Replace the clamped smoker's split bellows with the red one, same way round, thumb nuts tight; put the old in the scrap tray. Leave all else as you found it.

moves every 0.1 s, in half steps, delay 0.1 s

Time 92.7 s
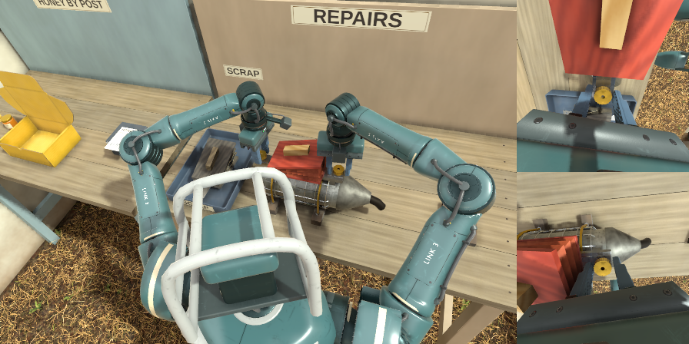C548 R532689408500600500599500489036e577636348 L478689428500600500463500407036e408647404

R500500500500378500500 L502500500500380500500
R500500500500378500500e509522511 L500500500500378500500
R500500500500378500500 L500500498498376500500
R500500500502376500500 L500500498498376500500
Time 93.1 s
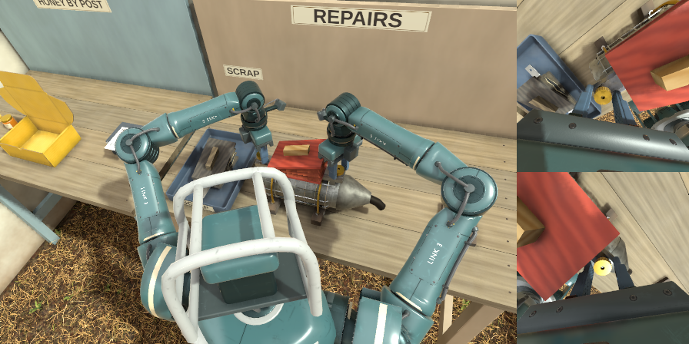C548 R532688408500600500563500578036e580643351 L478689428500600500559500419036e408641401

R500500500502378500500e507522508 L502500500498378502500e507476485
R500500500500378500500 L502500500498378502500
R500500500500378500500 L500500500500378500500
R500500502500376500500e505518508 L500500500500378500500e505474484
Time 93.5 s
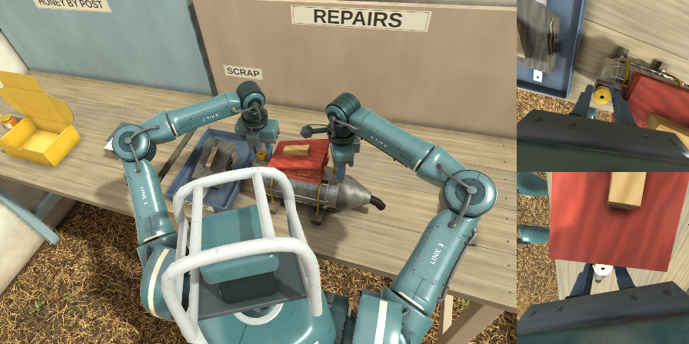C548 R532688407500600500478500598036e581648353 L478689428500600500600500496036e409636398

R500500502502378500500 L500500500498378500500
R500500500502378500500 L500500500498376500500
R500502500502378500500 L500500500498378500500e512472479
R500500500500378500500 L500500500498378502500
